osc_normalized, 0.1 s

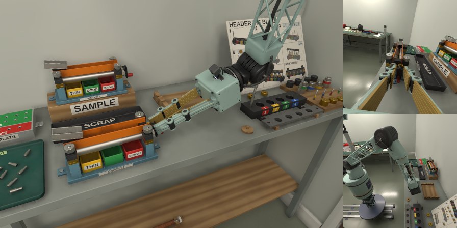R 744 10 75, -1 93 -36, 100 1 0, 27. Base. Camera 235 219 472, 75 -36 -56, -42 -91 3

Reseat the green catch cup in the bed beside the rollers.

[0.000, -0.077, 0.025, 0.000, 0.000, 0.000, 0.69, 0.000, 0.000, 0.000]
